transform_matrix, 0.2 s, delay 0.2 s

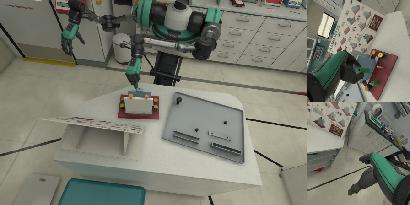R 399 -521 222, -1 0 -100, 98 -20 -1, 96, tips 15 -12 123, 21 106 124, 4 106 125, -13 107 122, -28 104 102. L 499 -121 179, 10 30 -95, -97 22 -3, 8, tips 15 -31 124, 15 -62 126, 7 -45 63, -10 -43 56, -22 -42 50. Base. Camera 1054 84 868, -55 -9 -83, -27 96 8
right matrix: 0.198 0.980 -0.010 0.399 0.980 -0.198 -0.004 -0.521 -0.006 -0.009 -1.000 0.222; gripper: 0.096; thumb: 0.015 -0.012 0.123; index: 0.021 0.106 0.124; middle: 0.004 0.106 0.125; ring: -0.013 0.107 0.122; little: -0.028 0.104 0.102
left matrix: -0.199 -0.975 0.098 0.499 -0.927 0.220 0.305 -0.121 -0.319 -0.030 -0.947 0.179; gripper: 0.008; thumb: 0.015 -0.031 0.124; index: 0.015 -0.062 0.126; middle: 0.007 -0.045 0.063; ring: -0.010 -0.043 0.056; little: -0.022 -0.042 0.050
base: 0.000 0.000 0.000

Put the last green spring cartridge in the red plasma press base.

right matrix: 0.197 0.980 -0.010 0.399 0.980 -0.197 -0.003 -0.521 -0.005 -0.010 -1.000 0.222
left matrix: -0.229 -0.967 0.112 0.508 -0.925 0.252 0.286 -0.143 -0.304 -0.038 -0.952 0.140; gripper: 0.000; thumb: 0.016 -0.040 0.122; index: 0.017 -0.052 0.122; ring: -0.011 -0.043 0.056
